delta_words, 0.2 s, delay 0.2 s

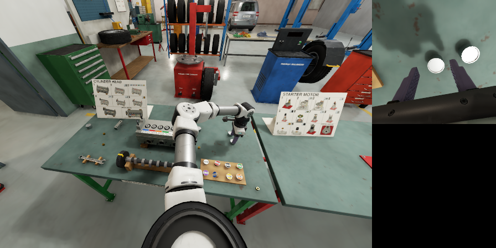R 304 616 512, -2 100 1, 14 0 99, 57. Base. Camera 1477, 0 69 72, 100 0 0

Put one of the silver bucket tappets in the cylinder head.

R right 1 down 2 tipaway 0 close 8 B500500500
